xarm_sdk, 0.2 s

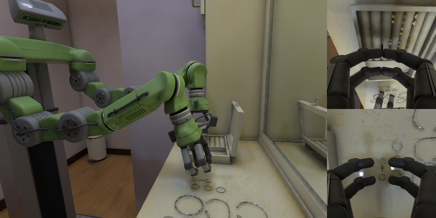R 726 -171 36, 37 -1 -93, -2 -100 0, 22, tips 18 -19 131, 18 19 130, -18 19 131, -18 -18 131. L 698 49 58, 7 -19 -98, 100 0 7, 0, tips 18 7 131, 18 -6 130, -18 -6 131, -18 6 131. Camera 752 -654 311, -26 94 -20, 96 26 -5
right.set_servo_cartesian([726.3, -171.1, 36.0, 179.8, -21.9, -0.9])
right.set_gripper_position(147)
right.move_thumb(18.4, -18.9, 130.6)
right.move_index(18.4, 18.9, 130.3)
right.move_middle(-18.4, 19.4, 130.6)
right.move_ring(-18.4, -18.5, 130.8)
left.set_servo_cartesian([698.3, 49.3, 58.4, 176.0, 11.0, 89.0])
left.set_gripper_position(0)
left.move_thumb(18.4, 7.1, 130.6)
left.move_index(18.4, -6.1, 130.3)
left.move_middle(-18.4, -6.0, 130.5)
left.move_ring(-18.4, 6.1, 130.5)

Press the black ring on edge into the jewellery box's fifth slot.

right.set_servo_cartesian([732.8, -171.3, 31.5, 179.7, -19.5, -0.9])
right.move_thumb(18.4, -19.6, 130.3)
right.move_index(18.4, 19.0, 130.2)
right.move_middle(-18.4, 19.5, 130.5)
right.move_ring(-18.4, -18.7, 130.9)
left.set_servo_cartesian([697.8, 49.1, 55.1, 175.9, 11.0, 89.1])
left.move_thumb(18.4, 4.5, 129.3)
left.move_index(18.4, -1.7, 128.5)
left.move_middle(-18.4, -1.6, 128.6)
left.move_ring(-18.4, 1.6, 128.6)
